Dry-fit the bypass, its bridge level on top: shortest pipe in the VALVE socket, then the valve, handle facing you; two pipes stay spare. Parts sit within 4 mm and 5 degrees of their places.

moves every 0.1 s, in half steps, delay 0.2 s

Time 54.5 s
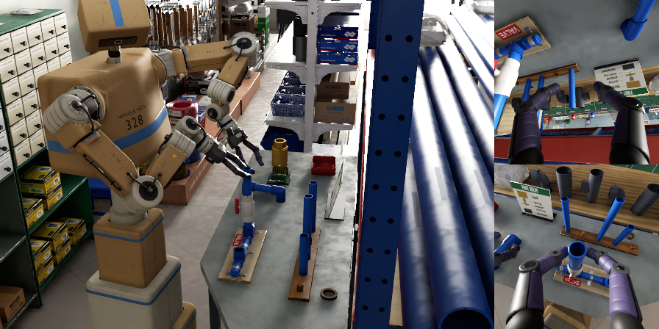C524 R496695666577564505507499400024t500480645i500521646e424683607 L504710711555579475545497589052t500535646i500466646e493621762

Rt500496501
R496496499
Ri500499500
R494496498t500505500i500496500
R491496498
Rt500505500i500496500
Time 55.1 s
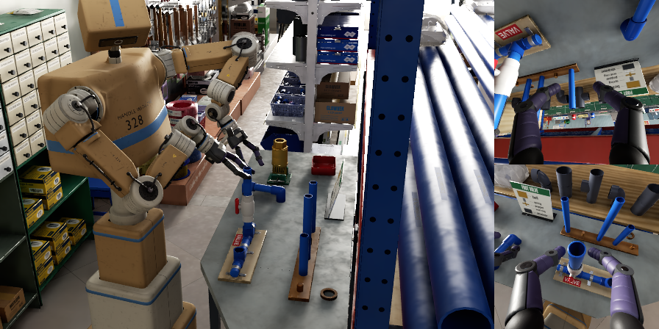C524 R496695666577564505507499400036t500474646i500526646e424683607 L504710711555579475545497589052t500535646i500466646e493621762

Rt500505500i500496500
R496498499t500505500i500496500
Rt500501500i500499500
Rt500507497i500488496
Rt500514494i500478491
Rt500519491i500472487
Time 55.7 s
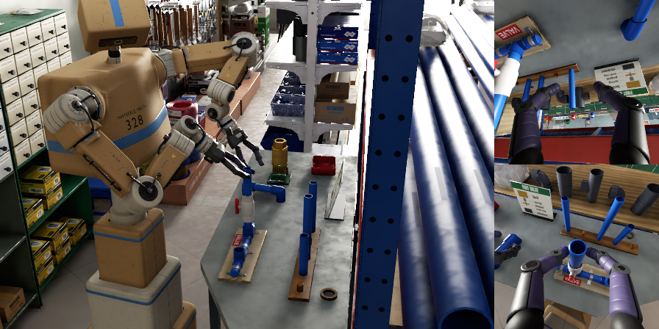C524 R495695666577564505507499400024t500481646i500521647e424683606 L504710711555579475545497589052t500535646i500466646e493621762

hold
Rt500516494i500476491
Rt500509497i500485495
Rt500507498i500487496
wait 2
Rt500514494i500480492
Rt500518492i500475489
R496502499
R496506499i500474489
